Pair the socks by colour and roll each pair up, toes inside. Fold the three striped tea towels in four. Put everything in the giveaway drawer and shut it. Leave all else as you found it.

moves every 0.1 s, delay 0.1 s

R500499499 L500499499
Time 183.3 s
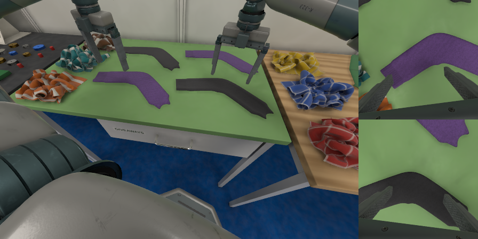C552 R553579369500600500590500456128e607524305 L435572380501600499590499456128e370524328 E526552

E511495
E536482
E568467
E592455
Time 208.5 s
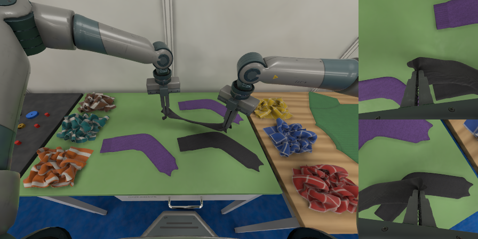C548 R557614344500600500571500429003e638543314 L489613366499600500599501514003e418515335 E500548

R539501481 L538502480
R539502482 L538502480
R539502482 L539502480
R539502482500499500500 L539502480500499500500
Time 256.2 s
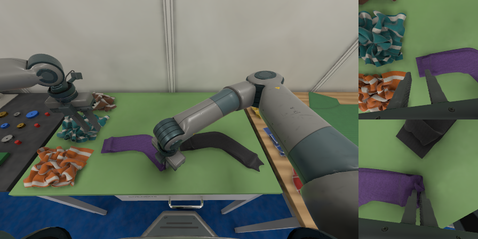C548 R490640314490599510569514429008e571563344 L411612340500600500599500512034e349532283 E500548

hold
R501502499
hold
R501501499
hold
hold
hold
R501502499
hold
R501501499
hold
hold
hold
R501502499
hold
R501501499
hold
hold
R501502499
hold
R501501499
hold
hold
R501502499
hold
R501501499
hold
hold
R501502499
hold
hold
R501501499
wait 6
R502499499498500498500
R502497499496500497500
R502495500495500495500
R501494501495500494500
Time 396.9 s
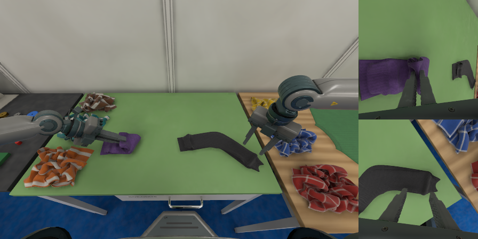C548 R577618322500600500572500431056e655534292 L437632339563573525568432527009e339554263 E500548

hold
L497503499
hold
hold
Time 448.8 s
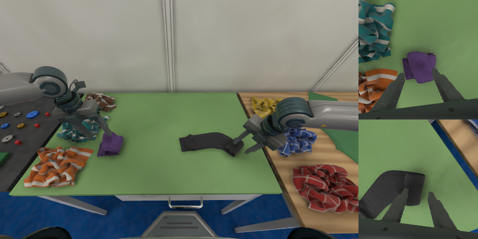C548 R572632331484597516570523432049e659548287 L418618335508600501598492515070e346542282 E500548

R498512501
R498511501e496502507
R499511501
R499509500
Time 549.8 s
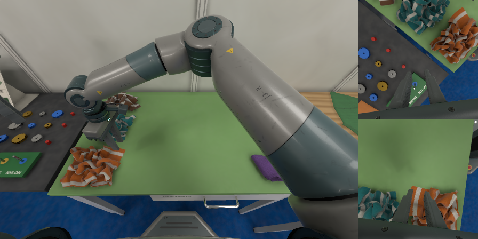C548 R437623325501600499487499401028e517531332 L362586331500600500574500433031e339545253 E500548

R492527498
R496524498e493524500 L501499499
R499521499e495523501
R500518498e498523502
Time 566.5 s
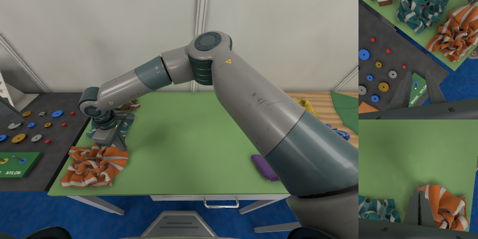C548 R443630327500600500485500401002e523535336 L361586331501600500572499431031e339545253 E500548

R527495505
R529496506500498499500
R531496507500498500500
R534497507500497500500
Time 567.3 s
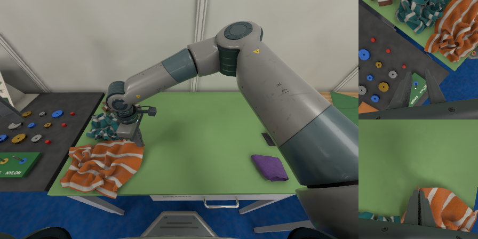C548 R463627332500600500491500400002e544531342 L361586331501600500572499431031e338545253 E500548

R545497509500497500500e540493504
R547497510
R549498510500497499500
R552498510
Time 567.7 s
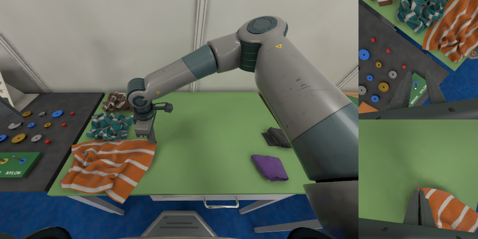C548 R477627335500600500494500400002e558528343 L361586331501600500572499431031e338545253 E500548

R554498511500497499500
R556499512
R555499511500498500500
R540499508500498500500
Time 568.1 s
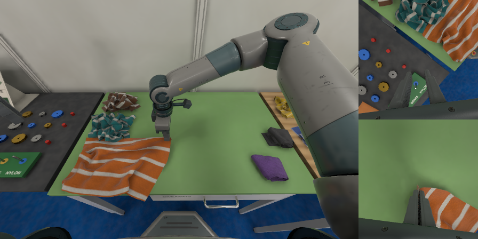C548 R493626339500600500497500400002e575528342 L361586331501600500572499431031e338545253 E500548

R523499504
hold
hold
hold
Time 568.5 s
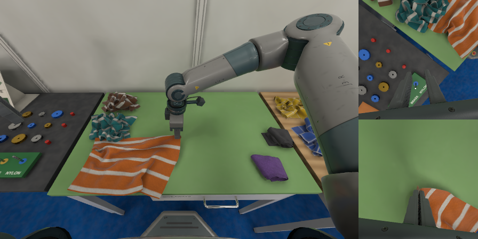C548 R501626341500600500498500400002e580528342 L361586331501600500572500431031e338545253 E500548

hold
hold
hold
R509500499 L512504501500505500503
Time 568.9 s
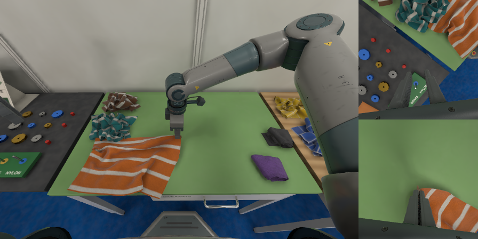C548 R501626341500600500498500400002e580528342 L361586331500600500572499431031e338545253 E500548

R517501499e514498497 L522509503500509500505
R524502500500499500500 L532513505500512501500
R527502500 L536514506501512501503
R526502500 L536514506501512500500
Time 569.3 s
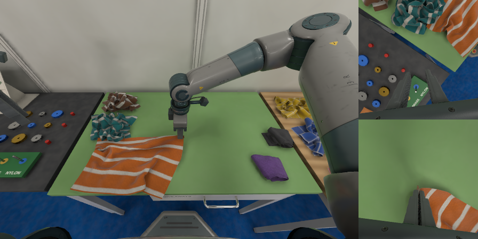C548 R506627341500600500499500400002e586527340 L367589332500600500566500425039e339545256 E500548

R526502501500498500500 L536514505500513500503
R525502501 L536514505500513500500
R526502501 L536514505500513500503e505496520
R526502501500499500500 L536513506500513500500e505494520
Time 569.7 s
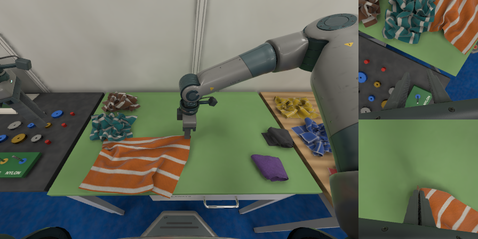C548 R514628342500600500500500400002e593528339 L378594334499600500555500416045e340544262 E500548

R525502501 L536512505500513499500
R525502501500499500500 L536512505500512499500
R524502501 L537512504500512499500
R524502502 L537512504501511500500
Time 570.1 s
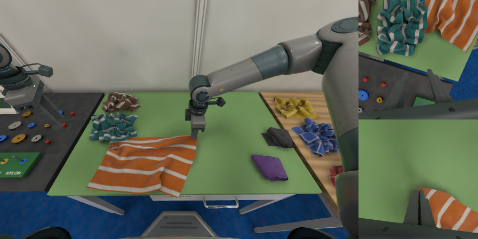C548 R521629342500600500501500400002e601529336 L389599336500600500543500409045e341543268 E500548

R524502503 L537511504501511500503
R524502503 L537511504500511500500
R524501503e520500491 L536510505500511500500
R524501503e519500491 L537511504500512500500
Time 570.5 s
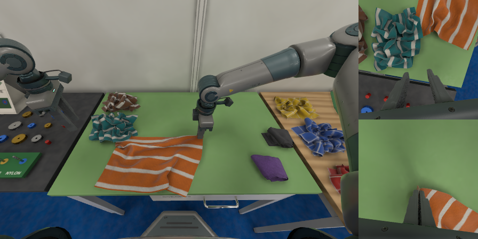C548 R529630343500600500501500400002e608529334 L401603338499600500531500405045e344543276 E500548

R524501504e518501491 L536510504500512499500
R523501504e518502491 L537510503500512499500
R523502504e517502491 L537510503500511499500
R523501504 L537510503500511500500e517497531
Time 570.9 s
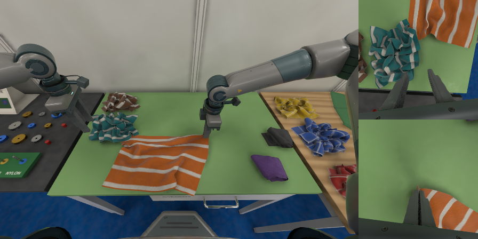C548 R536630345500600500501500400002e614529330 L412607340500600500518500402048e348542285 E500548

R523501505 L537509504500511500503
R522501505 L537508504500511500500
R521501505 L536507503501511500500
R515501503 L526505502
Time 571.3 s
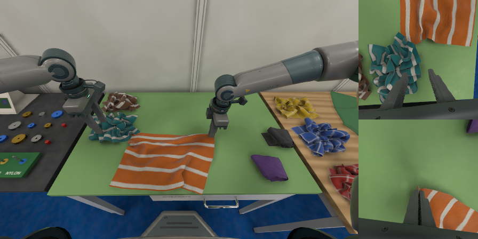C548 R542631346500600500501500400002e618530328 L422610341500600500508500400051e352541293 E500548

L515503500
hold
R501499499
hold
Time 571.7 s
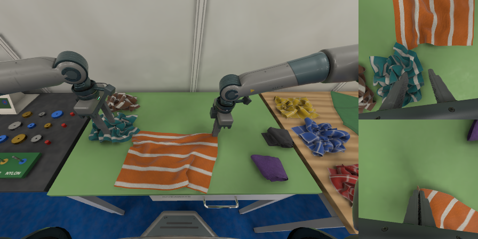C548 R545631347500600500501500400002e621530326 L428611342500600501501501400051e355542298 E500548

hold
hold
hold
R508500499 L514501501500501500500
R515500499 L527504502500502500500
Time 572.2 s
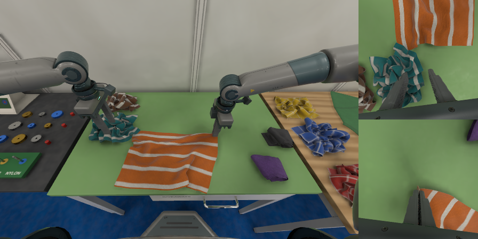C548 R546631347500600500501500400002e621530326 L429611342500600501501501400051e356542298 E500548

R521501498 L539507504499503500500
R524501498 L544508504499503500500e530499536
R524501498 L544509504500503500500
R523501498 L544509504500503499500
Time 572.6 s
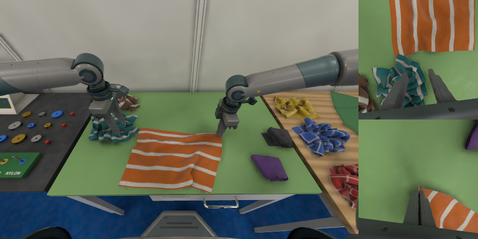C548 R553632347500600500501500400002e627531322 L441614343500600500498500400051e364542309 E500548

R523501498 L544509504500503499500
R523501498 L544509504500503499500
R523501498e517501486 L544508504500503500500
R522501498e515500487 L541508504500503500500
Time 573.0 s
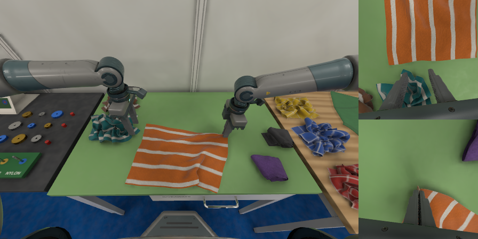C548 R560632347500600500501500400002e633532317 L455617345500600500495500400051e375543319 E500548

R516500498500499500500 L530505502
L517503501
hold
hold
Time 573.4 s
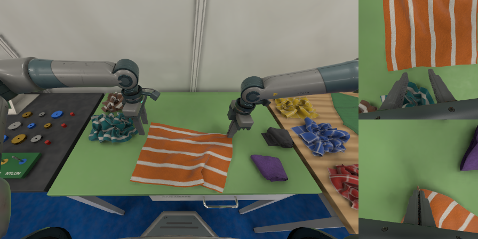C548 R564633347500600500502500400002e635532315 L463619346500600499493499400051e381544324 E500548

R500499499
hold
hold
R500499499
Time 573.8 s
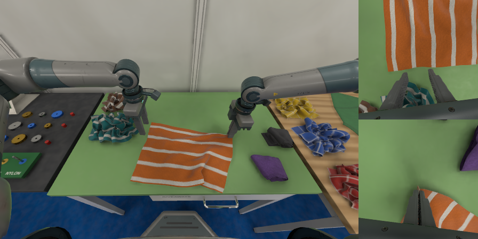C548 R564633347500600500502500400002e636532315 L463619346500600499493499400051e381544324 E500548

R499499499 L499499499
L498499499
hold
R499499499
hold
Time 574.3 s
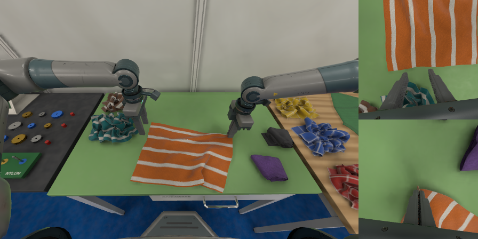C548 R564633347500600500502500400002e636532315 L462619346500600499493499400051e381544324 E500548

hold
L502506512500502500500
L505513525500503500500
L507519535500504500500e515509511
L508520537501504500500
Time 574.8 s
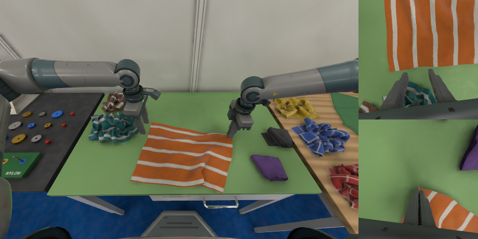C548 R564633347500600500502500400002e636532315 L463620349500600499492499400051e382545325 E500548

L507520533501504500500
L505519528501504500500
L504518521501504500500
L503517515501504500500
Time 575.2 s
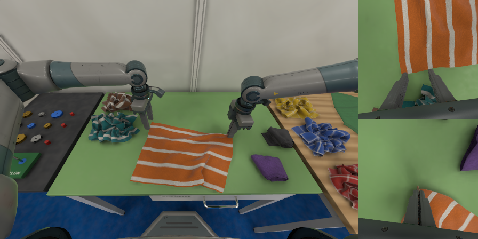C548 R564632347500600500502500400002e635532315 L465627360500600499487499401051e387547328 E500548

L501517508
L501516503
L500516500
L500515499
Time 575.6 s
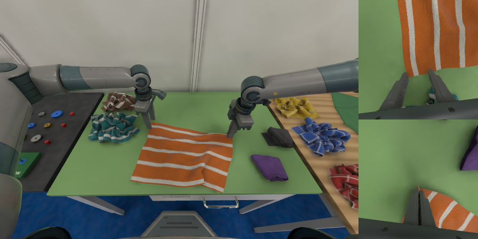C548 R564632347500600500502500400002e636532315 L466633364500600500484500401051e389552330 E500548

L500514499
L500511500
L500509500
L499507499
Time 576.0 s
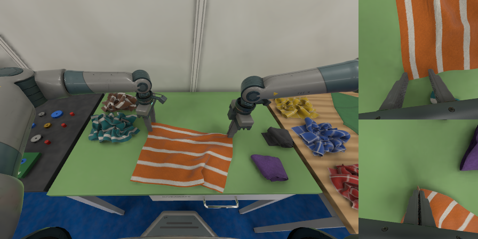C548 R564632347500600500502500400002e636532315 L466637364500600500484500401051e390554330 E500548

L499505499
L499504499
L500502499500500499497
hold
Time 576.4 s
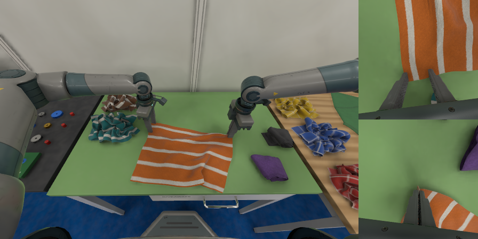C548 R564632347500600500502500400002e636532315 L466639364500600500484500401051e390555330 E500548

hold
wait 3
L500500499
L500501499501500500503
L500503499
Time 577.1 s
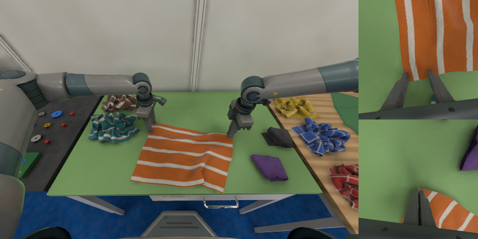C548 R564632347500600500502500400002e636532315 L466640364501600500484500401048e389556330 E500548

hold
L499504499500500500497
hold
L499503500500500500494
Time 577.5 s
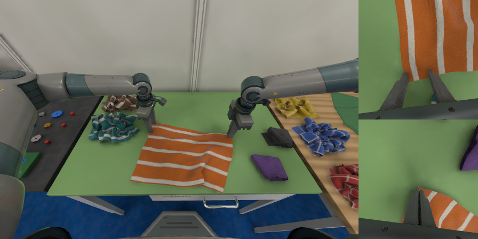C548 R564632347500600500502500400002e636532315 L466640365501600500484500401048e390556330 E500548

hold
hold
hold
L499503499501500500494
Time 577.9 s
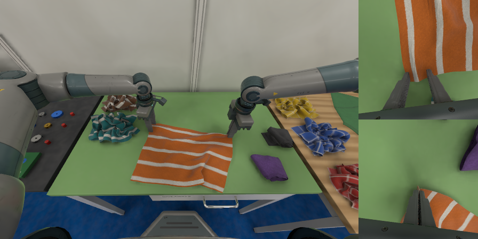C548 R564632347500600500502500400002e635532315 L466640365501600499484500401042e390556330 E500548

hold
hold
hold
L500503499500500500493
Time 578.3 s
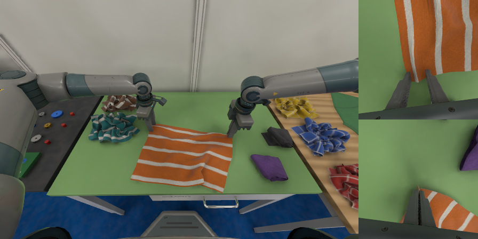C548 R564632347500600500502500400002e635532315 L466640365501600500484500401037e389556330 E500548

hold
hold
hold
L499503499501500500494
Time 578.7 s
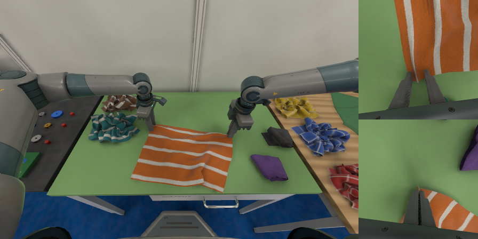C548 R564632347500600500502500400002e635532315 L466640365500600500484500401030e390556330 E500548

hold
L499503499
hold
L499503499500500500493
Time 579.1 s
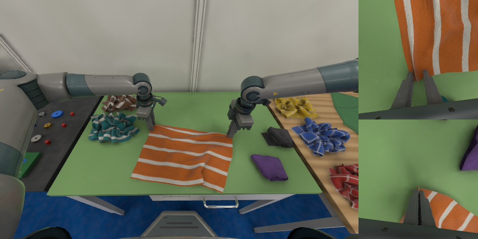C548 R564632347500600500502500400002e635532315 L466640365500600500484500401024e390556330 E500548

hold
hold
hold
L499503499501500500493
hold
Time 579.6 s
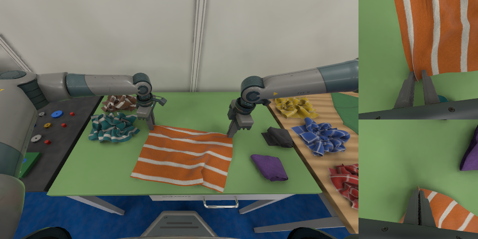C548 R564632347500600500502500400002e635532315 L466640365501600500484500401018e390556330 E500548

hold
hold
L499504500500500500496
hold
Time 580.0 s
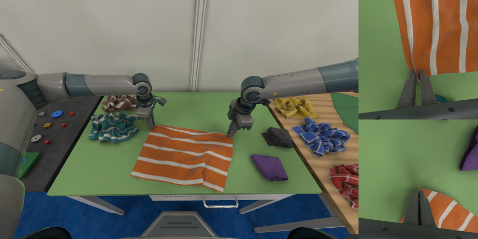C548 R564632347500600500502500400002e635532315 L466640365501600500484501401007e389556330 E500548

L499503499
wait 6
L499504499
hold
L499503499
hold
hold
hold
L499504499
hold
L499503499
hold
hold
hold
L499504499
hold
L499503499
hold
hold
hold
L499504499
hold
L499503499
hold
hold
hold
L499504499
hold
L499503499
hold
hold
hold
L499504499
hold
L499503499
hold
hold
hold
L499504499
hold
L499503499
hold
hold
L499504499
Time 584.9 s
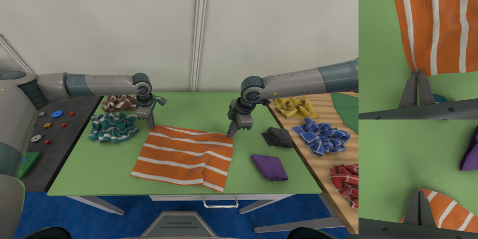C548 R564632347500600500502500400002e635532315 L466640365501600500484500401007e389556330 E500548

hold
L499503499
hold
hold
L499504499
hold
L499503499
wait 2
L499501499
L499499499
L499498499
L499496499
R500497499500501500500 L499493498500499500495
R500496499500502500500 L499489496500498500500
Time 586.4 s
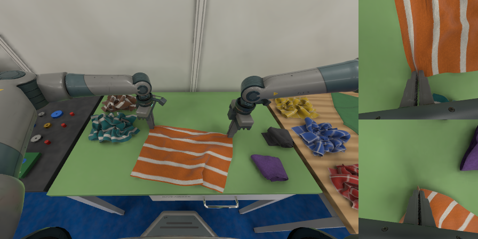C548 R564632347500600500502500400002e636532315 L466639364501600500484500401003e389556329 E500548

R500492499500503500500 L499485494500497501500
R500490499500503500500 L499481492500496501500
R500486499500503500500 L499476490
R500484499500503500500 L499473489500496500500
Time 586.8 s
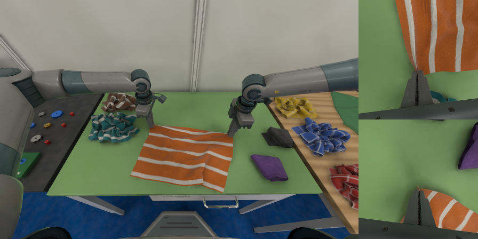C548 R564630347500600500499500400002e636531314 L466635363500600500487500401003e389554329 E500548

R500482499500503500500 L499470487500496500500
R500480499500503500500 L499469486
R500477498 L499468485500497500500e496481497
R500474498500500500500 L499466484500497500500
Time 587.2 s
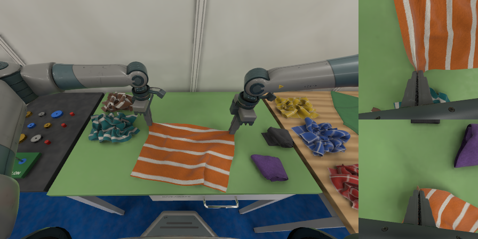C548 R564624347499600500495500400002e637528312 L466624359500600500491500400003e387548328 E500548

R500469496e500483494 L500463482499496500500
R501463495499498499500e502480492 L500460481
R501458493499498499500e502478490 L500457478499497500500
R501454492e504478488 L500455477500497500500
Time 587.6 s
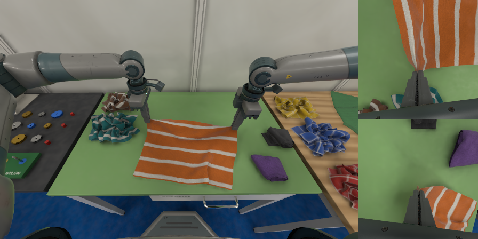C548 R564613345500600500497500400002e638522309 L466612353500600500495500400003e385540326 E500548

R501452491500498500500e503478487 L500453476500497500500
R501451491500498500500e503478486 L500453476500497501500
R502451491500497500500e503479486 L500454477500496500500
R502452491 L500455478
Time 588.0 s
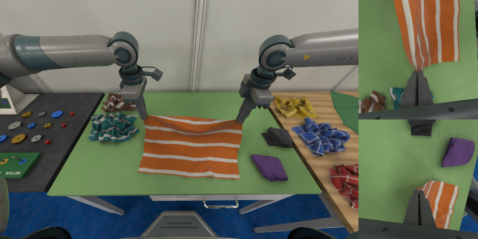C548 R565598343500600500499500400002e639515305 L466597346500600500498500400003e384531324 E500548

R502455491500498500500 L500458480499496500500
R502459491500498500500 L500461482
R503462492 L502464485
R504465492 L503465487500499500500
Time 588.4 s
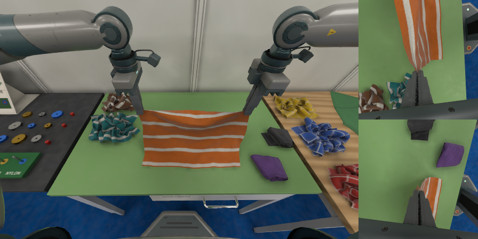C548 R566585341499600500501500400002e640510300 L466585340500600500501500400003e384524322 E500548

R505466492e501486489 L505466488
R507467492 L507467489
R509469492 L509469490
R510472492 L510472491e511480499
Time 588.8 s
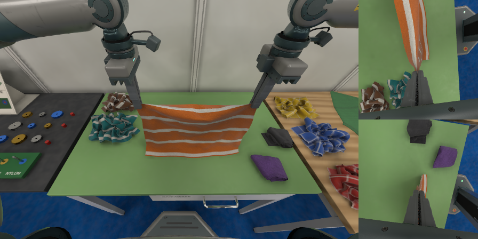C548 R568574339499600500501500400002e642506296 L468574337500600500502500400003e386518322 E500548

R512477494 L512478492
R513482494 L513483494
R514488495 L514489495
R516493496 L516492496
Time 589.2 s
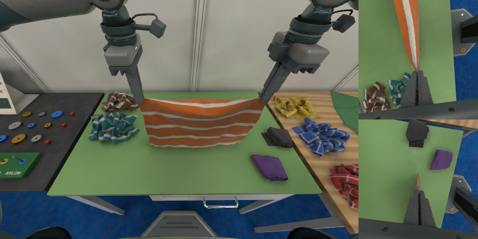C548 R571568337499600500501500400002e643505293 L472569335500600500502500400003e388513322 E500548

R518495497 L518495496
R521496497500500499500 L521496497
R523497497e511507487 L524497497
R525497497e512508486 L526498497
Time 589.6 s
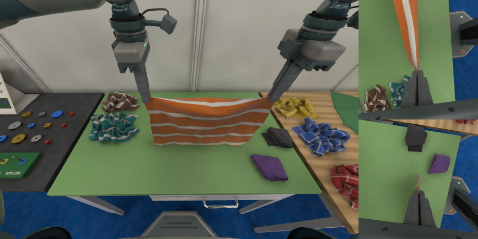C548 R577567336499600500501500400002e647507289 L478567335500600500502500400003e394511324 E500548

R528498497e513510485 L528498497
R531498498e514512484 L530498498
R533498498e515514483 L532499499
R532498498e514514484 L532499499
